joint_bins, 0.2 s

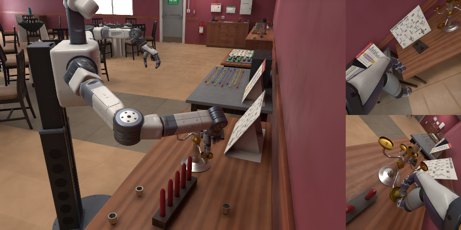R joints 55 57 -54 72 105 -74 -70, 574 -359 178, 1 0 -100, 27 96 0, 35, tips 15 22 124, 23 72 126, 6 72 125, -10 40 65, -21 40 58. L joints 39 104 -32 120 106 -54 -4, 429 400 373, 0 0 -100, -91 42 0, 55, tips 15 -12 125, 24 -82 125, 6 -82 126, -10 -40 66, -21 -39 59. Torso joints 720. Base. Camera 223 -1291 769, 19 90 -40, 98 -20 2

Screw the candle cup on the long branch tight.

152 102 113 83 130 72 48 89 128 129 128 128 126 128 128 127 128 128 128 128 128 127 129 128 128 128 128 128 128 128 147 128 128 128 128 128 128 128 128 128 128 128 128 128 128 128 128 128 128 128
